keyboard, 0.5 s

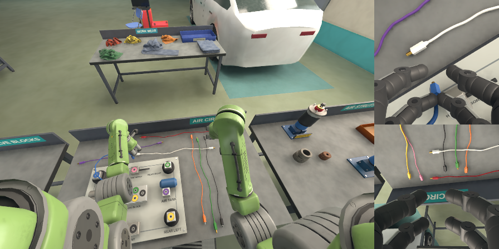R 138 508 355, 9 88 46, -100 8 4, 19, tips 18 -18 147, 18 18 147, -18 17 147, -18 -17 147. L -333 777 403, 2 100 0, 90 -2 -44, 19, tips 18 18 146, 18 -17 147, -18 -6 145, -18 7 147. Base. Camera 892, 0 78 63, 100 0 0

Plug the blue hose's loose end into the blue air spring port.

L> a92 r19 s58 k15 e15 j10
